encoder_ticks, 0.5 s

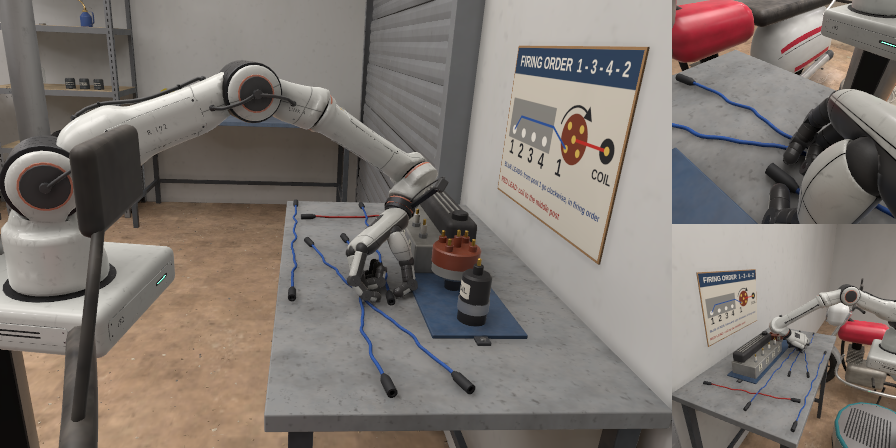R joints -31 62 60 -161 -123 61, 621 167 0, 26 -45 -85, -88 -48 -1, 14, tips 24 41 155, 25 92 156, 9 62 105, -14 57 94, -31 55 85. Torso joints 521. Base. Camera 582 -747 474, -7 94 -33, 99 9 4
1695,2749,2727,220,645,2739,14,24,41,155,25,92,156,9,62,105,-14,57,94,-31,55,85,521,0,0,2048

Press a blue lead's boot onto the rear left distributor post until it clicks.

1694,2749,2729,217,649,2740,4,24,48,155,26,83,157,9,61,106,-14,57,94,-30,55,85,521,0,0,2048
